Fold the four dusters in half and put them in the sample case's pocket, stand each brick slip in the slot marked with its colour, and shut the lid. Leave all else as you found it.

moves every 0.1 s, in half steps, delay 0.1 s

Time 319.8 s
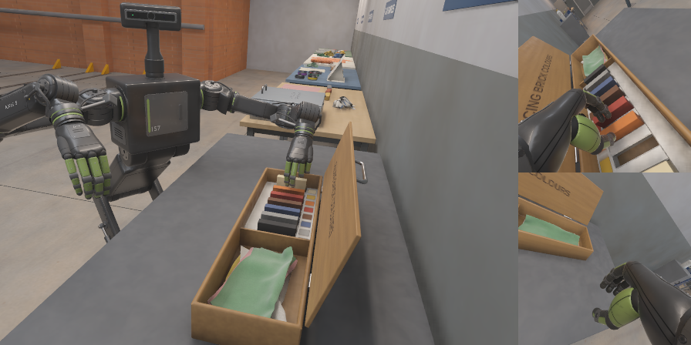C522 R422578422512598488568483429037t515521624i521573626m504573625r487573622l472575610e332566464 L532606507498600498524502597025t515474624i524434625m506433626r490461563l479461558e534579602

L502454509500492500500t500499500r500500502
L502450514500482500500l500500501
L504456520502472499500r500499501
L505462522503466500500r500499501
L505470522503464500500
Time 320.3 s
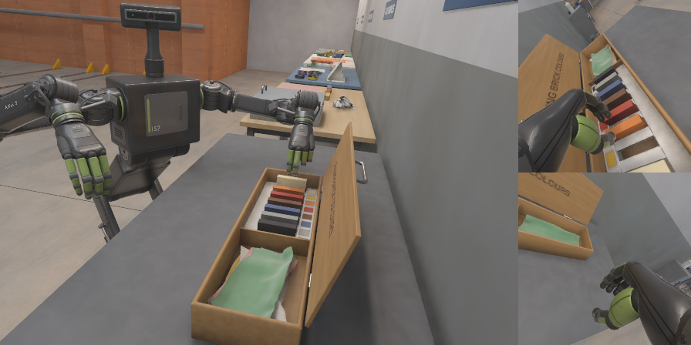C522 R422578422512598488568483429037t515521624i521573626m504573625r487573622l472575610e332566464 L533596510499600499508501600024t515473624i524434625m506433626r490460565l479461560e535574604

L504476520502466499500
L504482520502468499500
L506484519503470500500
L507486518503472500500
L507486518503472500500
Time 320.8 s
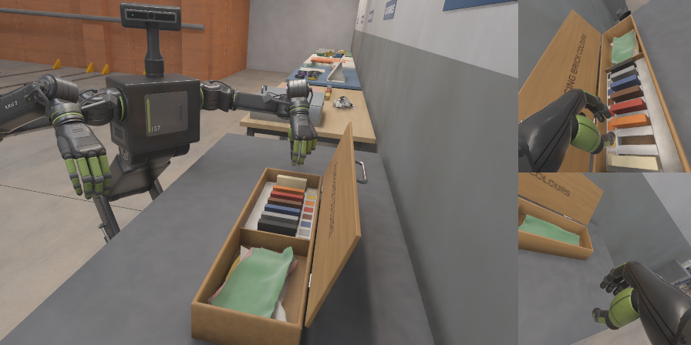C522 R422578422512598488568483429037t515521624i521573626m504573625r487573622l472575610e332566464 L534591515500600501477499597024t515473624i524434625m506433626r490460566l479461560e535571608

L506486516502472499500e501484507
L504488517500472500500
L506488519501472502500
L507488518501470502500
L507490515501470502500
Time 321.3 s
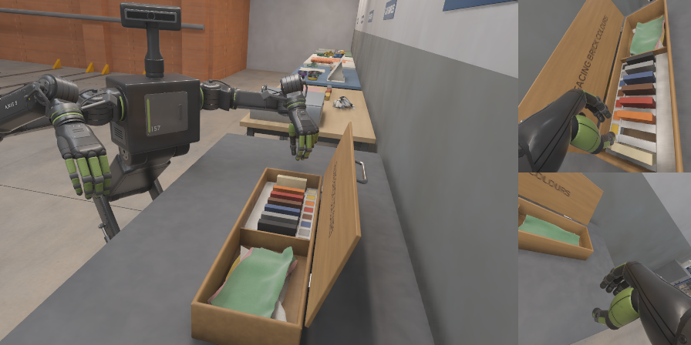C522 R422578422512598488568483429037t515521624i521573626m504573625r487573622l472575610e332566464 L536588518499600502455498589024t515473624i524434625m506433626r490460566l479461560e535568609

L507492515503472500500
L507492515503472500500
L509492516503472503500
L509492516503472503500
L507494515501472502500
